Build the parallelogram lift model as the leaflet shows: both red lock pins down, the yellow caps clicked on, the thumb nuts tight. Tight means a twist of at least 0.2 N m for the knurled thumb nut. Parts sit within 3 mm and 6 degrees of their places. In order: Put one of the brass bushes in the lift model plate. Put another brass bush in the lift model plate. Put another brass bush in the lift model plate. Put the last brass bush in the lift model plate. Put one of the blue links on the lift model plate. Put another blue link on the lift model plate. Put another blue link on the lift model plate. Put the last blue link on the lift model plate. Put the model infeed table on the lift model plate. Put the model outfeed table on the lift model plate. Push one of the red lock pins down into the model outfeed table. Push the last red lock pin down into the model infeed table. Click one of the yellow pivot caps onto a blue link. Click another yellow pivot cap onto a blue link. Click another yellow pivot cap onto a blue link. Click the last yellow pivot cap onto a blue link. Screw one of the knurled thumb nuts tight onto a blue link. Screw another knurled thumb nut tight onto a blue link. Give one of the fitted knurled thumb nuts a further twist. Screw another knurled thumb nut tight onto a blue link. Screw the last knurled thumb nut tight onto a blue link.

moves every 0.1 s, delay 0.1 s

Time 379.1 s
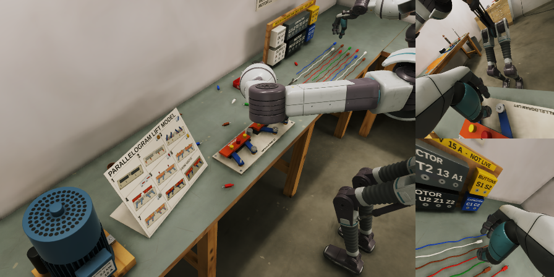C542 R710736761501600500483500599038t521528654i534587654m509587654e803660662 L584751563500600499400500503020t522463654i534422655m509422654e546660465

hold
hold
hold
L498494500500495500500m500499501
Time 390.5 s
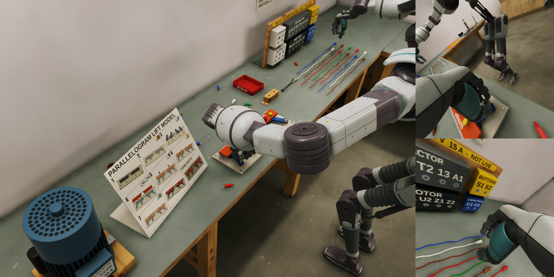C542 R710735761501600500483500599038t521528654i534587654m509587654e802660662 L536755503500600499406500466017t521462654i534425655m509424655e567660414

hold
hold
L499503501501500500500
L499506501
L500507501
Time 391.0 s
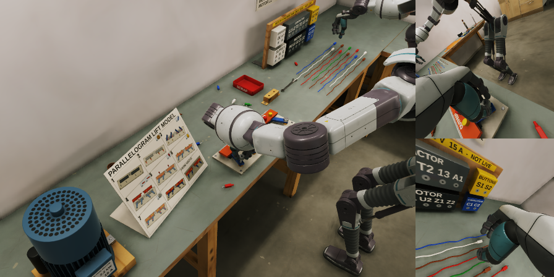C542 R710735761501600500483500599038t521528654i534587654m509587654e802660662 L536755503500600499406500466017t521462654i534425655m509424655e567660414

L500506500
L500505500e498496502
L500506500e498498503
L500506501e498500503
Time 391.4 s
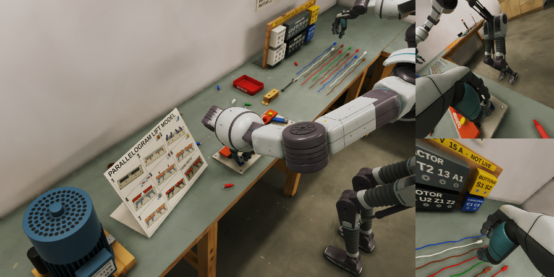C542 R710735761501600500483500599038t521528654i534587654m509587654e803660662 L536758503500600500406500466017t521462654i534425655m509424655e566660415

L500507500500502500500
L500504500501508500500
L501501500501516500500
L501501500500520500500
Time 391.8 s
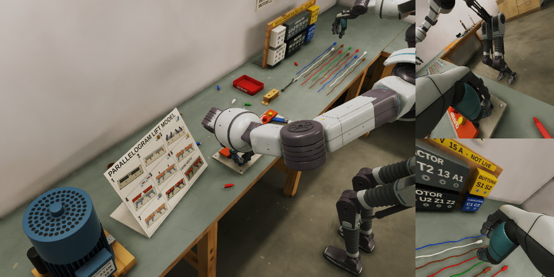C542 R710735761501600500483500599038t521528654i534587654m509587654e802660662 L535760503500600500405500470017t521462654i534426654m509424654e565660417

L501501500499520500500
L500501500499520500500
L501501500500519500500t501490498i499504499m500504499e491496515
L501501500500513499500t500497499i500501499m500501499
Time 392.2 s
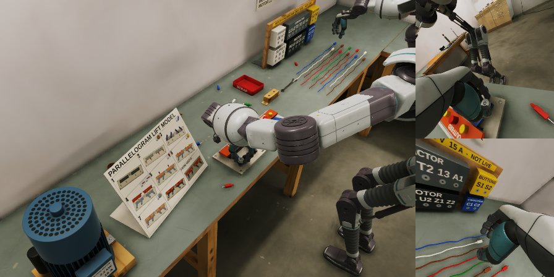C542 R710735761501600500483500599038t521528654i534587654m509587654e802660662 L535760503500600501400500498017t521463654i534426654m509424654e561660423

Lt499500500i500499500m500499500
L500501500499501500500t499500500
Lt499500500i500499500m500499500
Lt500500499i500499500m500498500
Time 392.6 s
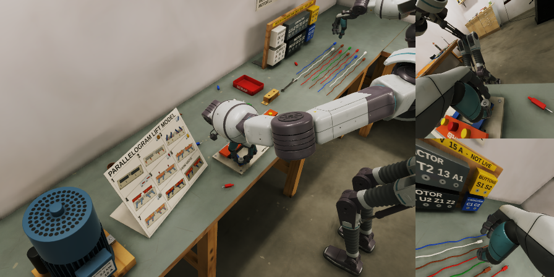C542 R710735761501600500483500599038t521528654i534587654m509587654e802660662 L536760503501600500400501509020t521465654i534425654m509424654e560659425

Lt500502499i500497500m500496500
Lt500506499i500493500m500493500
Li500493500
Lt500502500
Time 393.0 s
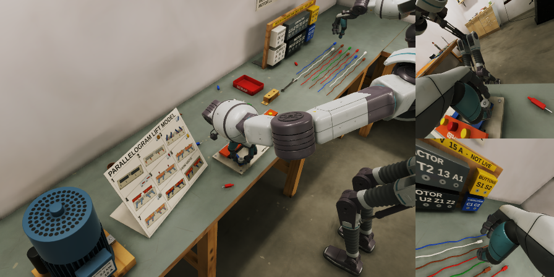C542 R710735761501600500483500599038t521528654i534587654m509587654e802660662 L536760503501600500400501509026t521467653i534421654m509420654e559659426

Lt500499500
hold
Lt500498500i499500500
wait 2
L507500500
L513500501
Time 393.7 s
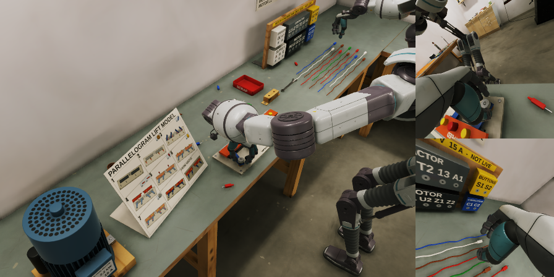C542 R710735761501600500483500599038t521528654i534587654m509587654e802660662 L536760503501600500400501509031t521468653i533417654m509416654e559659426

L513499505500500501500
L511500509
L511500510t500491499
L513500507t500488498
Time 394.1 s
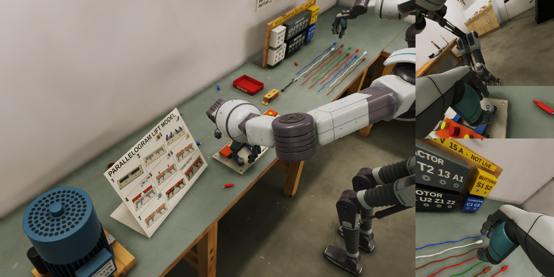C542 R710735761501600500483500599038t521528654i534587654m509587654e802660662 L539760505499600500400499509040t521476654i533417654m509416654e560659424

L513500502t501486498
L513500496t503486498
L511501491t505488498
L507501487t506492499
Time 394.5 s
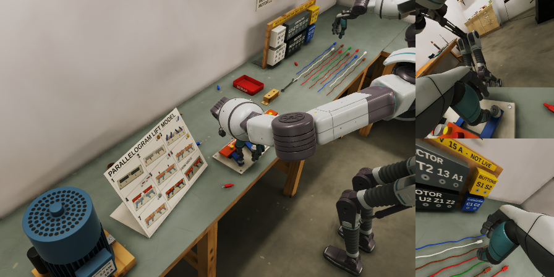C542 R710735761501600500483500599038t521528654i534587654m509587654e803660662 L544760507499600500400499510031t517468653i533417654m509416654e560659424

L502501485t506497500
L498501486t505502501
L494501488t503505501
L491501492t501507501
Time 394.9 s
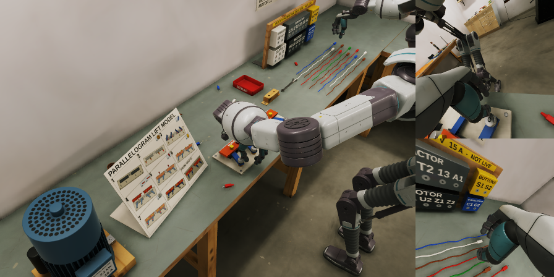C542 R710735761501600500483500599038t521528654i534587654m509587654e802660662 L545760501499600500400499509022t523458652i533417654m509416654e563660419

L489501497t500508501
L488501501t499510502
L489500506t497512502
L491500511t494513503e491496514
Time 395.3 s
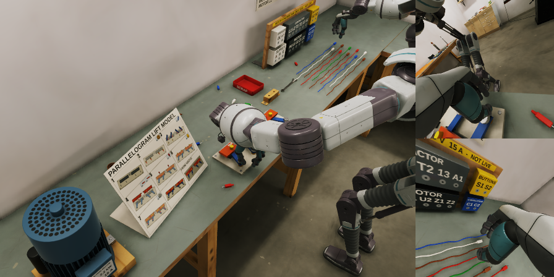C542 R710735761501600500483500599038t521528654i534587654m509587654e802660662 L542760499500600500400500509022t527459651i533417654m509416654e563660419

L494500514t492513502
L497500517t488512502
L503501517t486507500
L508501514t487499499
